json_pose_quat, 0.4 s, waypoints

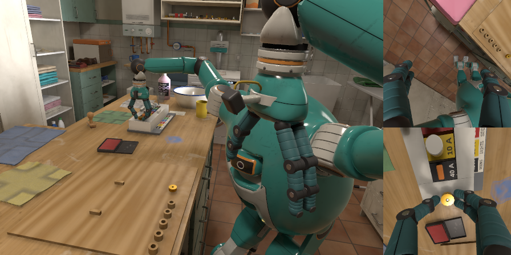R 298 -591 83, 0 0 -100, -73 68 0, 26, tips 0 -22 145, 12 21 147, -12 21 147. L 369 295 292, 0 0 -100, 0 -100 0, 126, tips 0 75 145, 12 -74 147, -12 -74 147. Base. Camera 617 531 485, -44 -82 -36, -89 45 5
{"right": {"position": [0.298, -0.591, 0.083], "rotation": [0.003, 0.401, -0.916, 0.000], "gripper": 0.026, "thumb": [0.000, -0.022, 0.145], "index": [0.012, 0.021, 0.147], "middle": [-0.012, 0.021, 0.147]}, "left": {"position": [0.369, 0.295, 0.292], "rotation": [0.001, 1.000, 0.001, 0.001], "gripper": 0.126, "thumb": [0.000, 0.075, 0.145], "index": [0.012, -0.074, 0.147], "middle": [-0.012, -0.074, 0.147]}, "base": [0.000, 0.000, 0.000]}

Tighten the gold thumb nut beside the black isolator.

{"right": {"rotation": [0.003, 0.554, -0.833, 0.000]}, "left": {"rotation": [0.001, 1.000, 0.001, 0.000]}}
